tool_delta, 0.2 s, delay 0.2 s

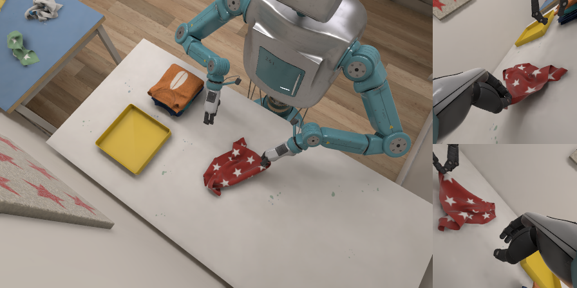R -65 1076 515, -5 99 -15, -34 -15 -93, 26, tips 15 26 124, 21 68 126, 4 68 125. L 157 1102 330, -20 98 -8, 89 21 39, 0, tips 15 -46 121, 20 -54 125, 4 -55 124. Base. Camera 1196, -4 94 35, 100 5 0

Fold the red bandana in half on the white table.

R549498518501498514501t500500500i500500499m500499500 L500500500501503511501t502490496i499510496m500504498 B500500500
